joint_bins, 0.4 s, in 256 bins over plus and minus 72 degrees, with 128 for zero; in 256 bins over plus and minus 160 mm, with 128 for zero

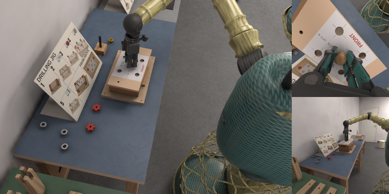R joints 134 57 47 119 -72 -76 -149, 632 -302 180, 0 0 -100, -34 94 0, 29. Torso joints 590. Base. Camera 560 636 1115, -2 -61 -79, -99 -7 7

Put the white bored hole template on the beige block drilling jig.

129 136 126 125 124 125 116 1 128 128 128 128
